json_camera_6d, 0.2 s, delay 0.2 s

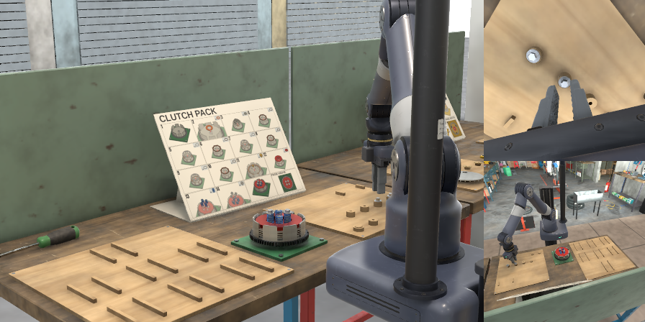R 366 72 1842, 2 97 23, 24 22 -95, 19. Base. Camera 1422, -2 -97 -23
{"arm": {"position": [0.366, 0.072, 1.842], "rotation": [0.971, -0.074, 0.228, 0.239, 0.219, -0.946], "gripper": 0.019}, "base": [0.000, 0.000, 0.000]}

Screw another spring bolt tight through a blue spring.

{"arm": {"position": [0.365, 0.078, 1.843], "rotation": [0.971, -0.073, 0.228, 0.238, 0.219, -0.946], "gripper": 0.019}, "base": [0.000, 0.000, 0.000]}
